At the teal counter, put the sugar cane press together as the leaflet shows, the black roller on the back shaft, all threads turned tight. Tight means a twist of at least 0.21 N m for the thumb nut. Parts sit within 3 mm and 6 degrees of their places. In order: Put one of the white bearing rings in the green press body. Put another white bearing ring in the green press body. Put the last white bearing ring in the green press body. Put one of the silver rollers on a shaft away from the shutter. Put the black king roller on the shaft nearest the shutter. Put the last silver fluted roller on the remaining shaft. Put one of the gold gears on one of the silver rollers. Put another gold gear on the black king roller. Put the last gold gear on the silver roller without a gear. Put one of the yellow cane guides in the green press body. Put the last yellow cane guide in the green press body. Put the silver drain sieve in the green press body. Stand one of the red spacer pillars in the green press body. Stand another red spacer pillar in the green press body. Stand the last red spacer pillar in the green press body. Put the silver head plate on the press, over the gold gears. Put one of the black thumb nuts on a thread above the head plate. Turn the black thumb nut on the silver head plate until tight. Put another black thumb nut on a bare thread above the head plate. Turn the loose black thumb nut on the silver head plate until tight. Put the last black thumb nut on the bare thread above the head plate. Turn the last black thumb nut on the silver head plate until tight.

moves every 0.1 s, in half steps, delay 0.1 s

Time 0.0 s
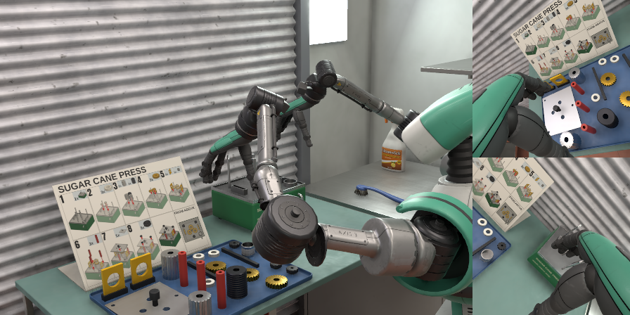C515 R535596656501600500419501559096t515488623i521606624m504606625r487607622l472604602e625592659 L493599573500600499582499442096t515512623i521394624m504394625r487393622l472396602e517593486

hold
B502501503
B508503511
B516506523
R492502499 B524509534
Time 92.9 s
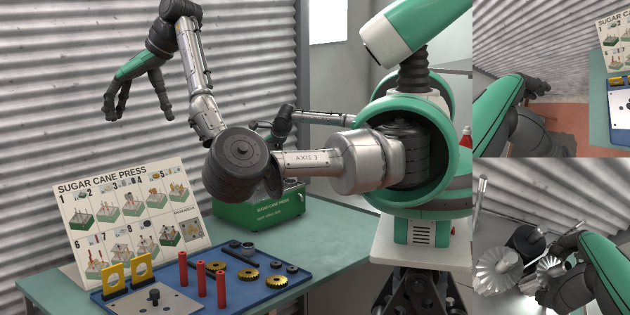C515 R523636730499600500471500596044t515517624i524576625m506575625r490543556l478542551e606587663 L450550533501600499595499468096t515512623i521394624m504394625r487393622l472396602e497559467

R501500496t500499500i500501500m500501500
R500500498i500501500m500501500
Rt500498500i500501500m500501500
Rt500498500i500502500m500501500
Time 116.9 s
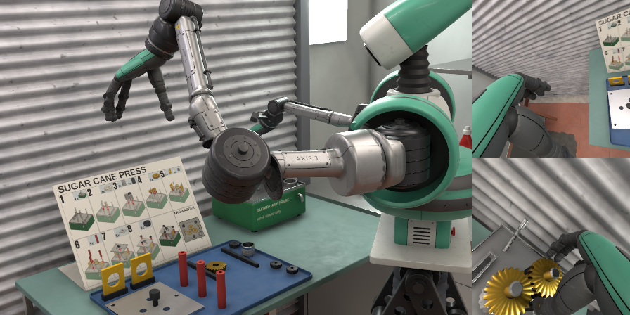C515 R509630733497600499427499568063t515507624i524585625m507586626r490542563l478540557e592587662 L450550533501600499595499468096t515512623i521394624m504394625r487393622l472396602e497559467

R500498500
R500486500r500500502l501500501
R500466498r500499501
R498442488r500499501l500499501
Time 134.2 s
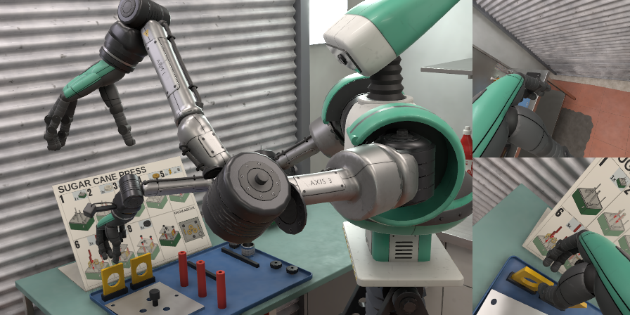C515 R413654592501600500434500575023t515528625i524566626m507565626r490540566l478539559e512602598 L438550481501600500600499493096t515512623i521394624m504394625r487393622l472396602e500559430

R498538502500500502500t500505500i500494500m500494500
R500524502t500505500i500494500m500494500
Rt500505500i500494500m500494500
Rt500505500i500494500m500494500
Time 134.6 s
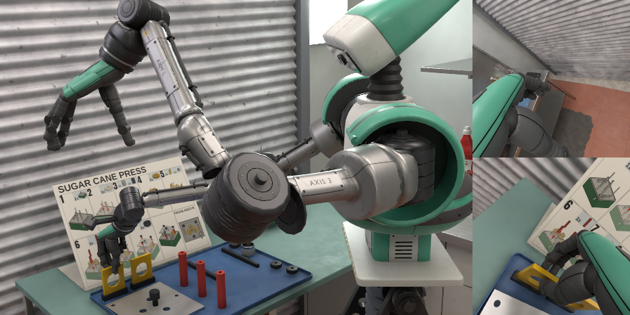C515 R413659592500600500434500575009t515534625i524558626m507557626r490540566l478539559e512603597 L438550481501600500600499493096t515512623i521394624m504394625r487393622l472396602e500559430

Rt500505500i500493500m500494500
Rt500502499i500497499m500498499
Rt500508497i499497498m499497497r500500499l500500499
Rt501514495i499495497m499495496r500500497l501500497
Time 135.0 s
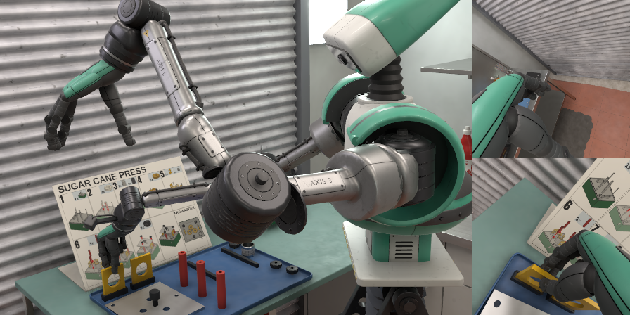C515 R413659592500600500434500575005t515535625i524555626m507555626r490540566l478539559e512603597 L438550481501600500600499493096t515512623i521394624m504394625r487393622l472396602e500559430

Rt502517494i498494497m499493496
Rt502515495r500500497
Rr500500497l501500498
Ri499493497l501500498
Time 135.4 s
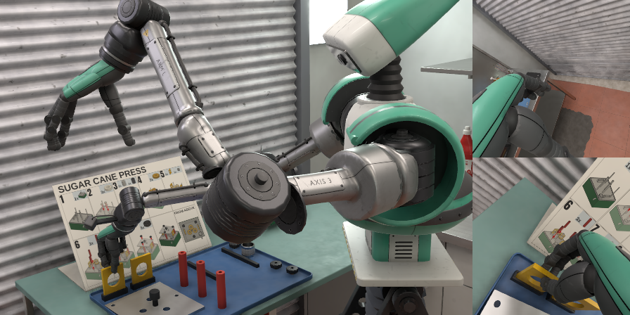C515 R413659592500600500434500575003t515537624i523555625m506555625r490540562l479539556e512603597 L438550481501600500600499493096t515512623i521394624m504394625r487393622l472396602e500559430

R500488500r500500497l500500498e497492507
R500468500r500500497l500500498
R500440500
R502418500i498493498r500501498l500501498
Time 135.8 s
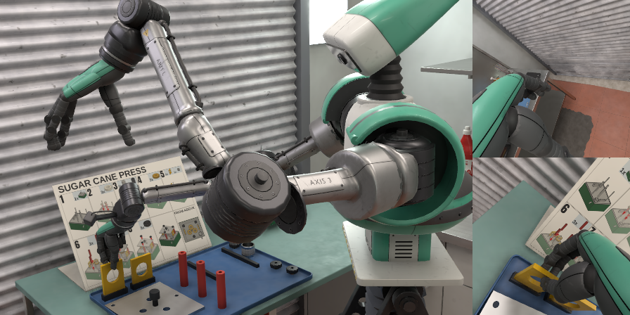C515 R413654592500600500434500575003t515537624i524555625m506555625r490540559l479539554e512602599 L438550481501600500600499493096t515512623i521394624m504394625r487393622l472396602e500558429

R502402500
R500398502
R500412500r499501499l500501499
R500434500
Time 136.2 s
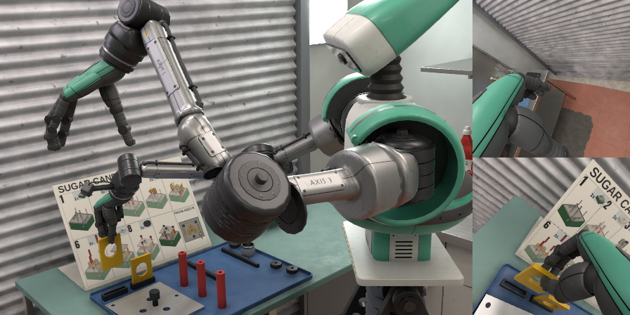C515 R413634592499600500434499575003t515537624i523555626m506555625r490541557l479541552e510597602 L438550481501600500600499493096t515512623i521394624m504394625r487393622l472396602e500558429

R502460500
R500480500t501514495r500501499l500501499
hold
hold
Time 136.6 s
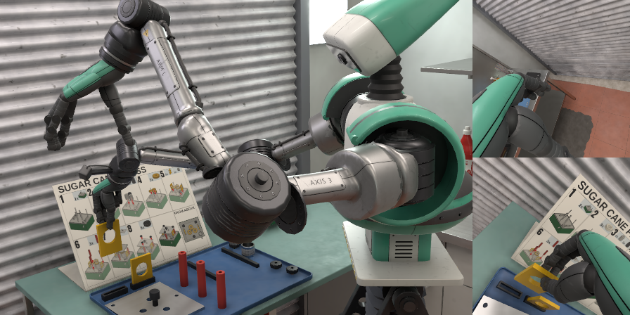C515 R413629592500600500434500575003t515537624i523555626m506555625r490542556l478542551e509596602 L438550481501600500600499493096t515512623i521394624m504394625r487393622l472396602e500558429

hold
B498499500
B493493500
B485485500
B477477500
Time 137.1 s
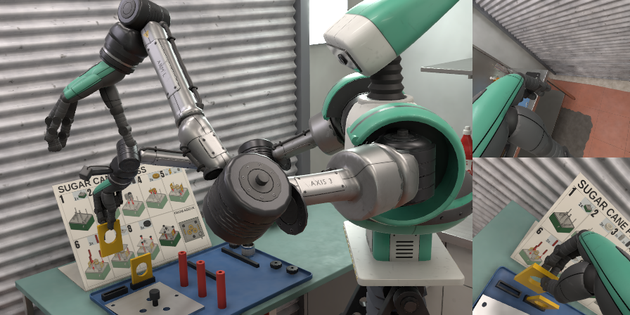C515 R415630593500600500434500575003t515537624i523555626m506555625r490542556l478542551e512596605 L440551482501600500600499493096t515512623i521394624m504394625r487393622l472396602e503558432

B471471499
B468467499
B466465499
R500500500 B467467499
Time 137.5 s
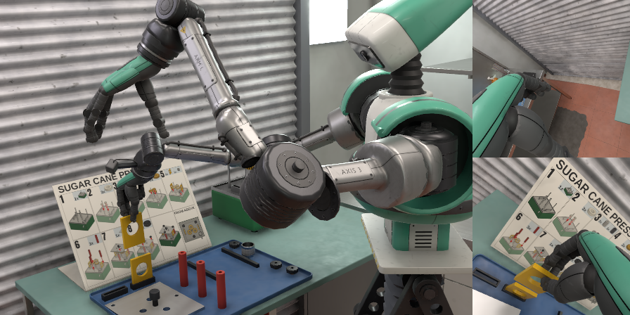C515 R430629607500600500435500576003t515537624i523555626m506555625r490542556l478542551e526596616 L455550496501600500600499493096t515512623i521394624m504394625r487393622l472396602e516558444

B470470499
B476476500
B483482500
B491490500
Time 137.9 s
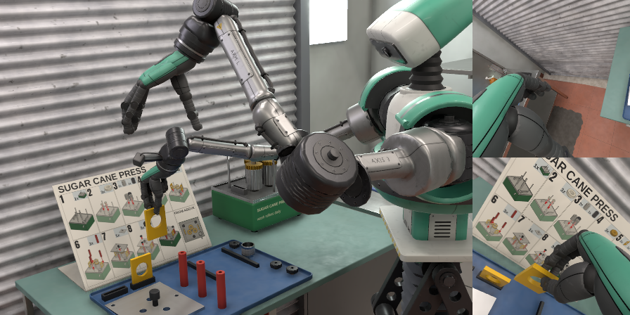C515 R440629616499600500435500576003t515537624i523555626m506555625r490542556l478542551e535596624 L466550505501600499600499493096t515512623i521394624m504394625r487393622l472396602e525558452

hold
hold
hold
hold
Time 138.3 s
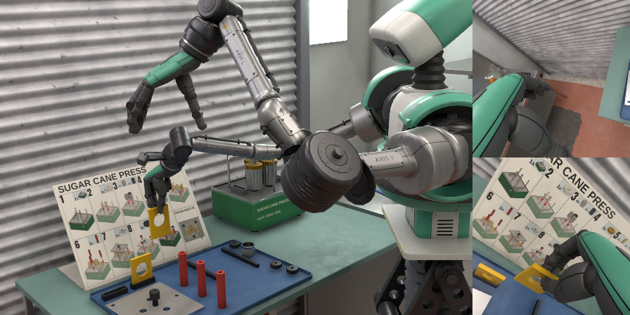C515 R441630617500600500435500576003t515537624i523555626m506555625r490542556l478542551e538596627 L466551506501600500600499493096t515512623i521394624m504394625r487393622l472396602e528558454

hold
hold
hold
hold
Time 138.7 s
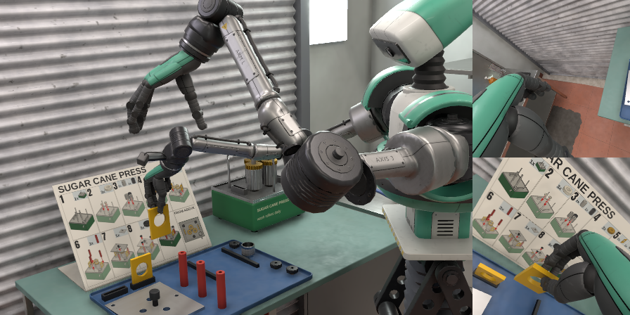C515 R442629617500600500435500576003t515537624i523555626m506555625r490542556l478542551e538596627 L467550506501600500600499493096t515512623i521394624m504394625r487393622l472396602e528558454

hold
R505482507498502500500
R516464522496506503500
R535458549493512505500
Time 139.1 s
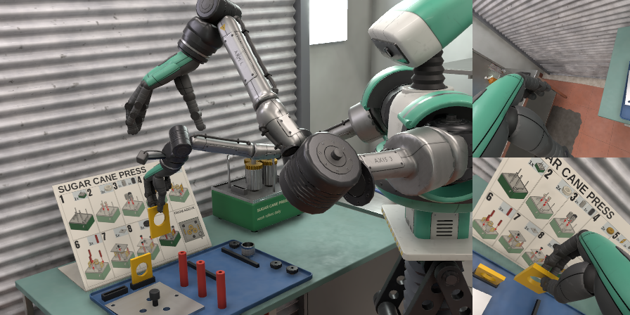C515 R442626619499600499436500577003t515537624i523555626m506555625r490542556l478542551e538596629 L466550506501600500600499493096t515512623i521394624m504394625r487393622l472396602e528558454

R553464572491518506500
R565466590487524506500
R567466592487524506500
R567466592487524506500
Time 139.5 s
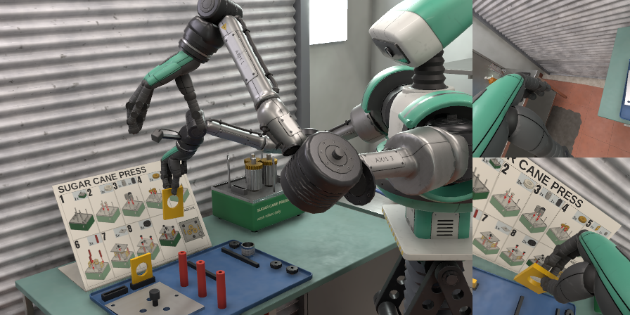C515 R454619634493599492448504585003t515537624i523555626m506555625r490542556l478542551e547599641 L466550506501600500600499493096t515512623i521394624m504394625r487393622l472396602e528558454

R567464592487524506500e556502561
R567464592485526507500i499492497m500494498r500501499e557496559
R567466592485526507500
R567468592485524507500
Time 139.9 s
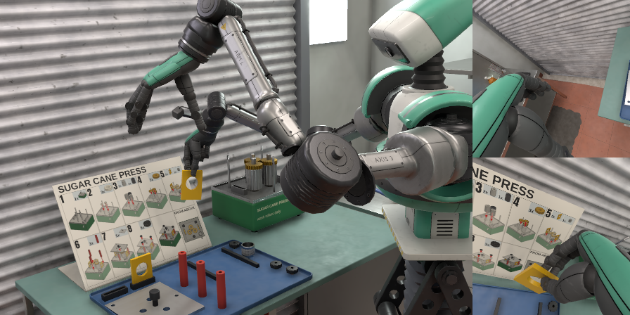C515 R467612652485598484463510592003t515537624i524555626m507555626r490543556l478542551e559599653 L466550506501600500600499493096t515512623i521394624m504394625r487393622l472396602e528558454

R569470593487524506500
R569470593487524506500
R567474592487526506500
R567476592487526506500
